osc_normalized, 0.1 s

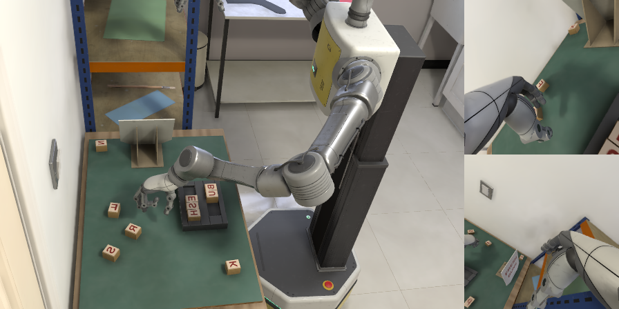R 537 3 567, 0 0 -100, 100 0 0, 104, tips 9 -10 133, 25 112 135, 7 113 135, -11 113 131. L 663 344 82, 3 15 -99, -96 28 1, 49, tips 13 -18 134, 26 -83 135, 7 -84 135, -11 -43 72. Base. Camera 665 1361 1223, -15 -73 -66, -99 11 10

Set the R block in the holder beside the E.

[0.000, 0.000, 0.000, 0.000, 0.000, 0.000, -1.00, 0.000, 0.000, 0.000, 0.000, 0.000, 0.000, 0.000, 0.000, 0.000, 0.000, 0.000, 0.000, 0.101, 0.060, -0.021, 0.017, -0.006, -0.079, 0.05, 0.000, 0.000, 0.000, 0.000, 0.000, 0.000, 0.000, 0.000, 0.000, 0.000, 0.000, 0.000, 0.000, 0.000, 0.000]
